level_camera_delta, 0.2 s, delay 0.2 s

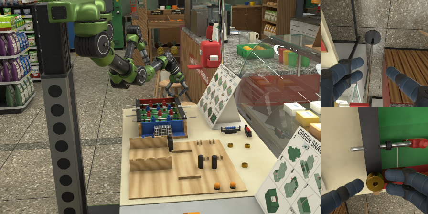R 69 667 2267, -6 100 -1, -99 -6 -8, 30, tips 0 -24 129, 12 23 131, -12 23 131. L -105 511 2586, 35 94 0, -2 1 100, 35, tips 0 27 145, 12 -26 147, -12 -26 146. Base. Camera 1559, -1 31 95, 100 4 0

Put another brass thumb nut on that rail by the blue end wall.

R518473466500504500501t500499500i500501500m500501500 L500500500t500500500i500500500m500499500 B500500500
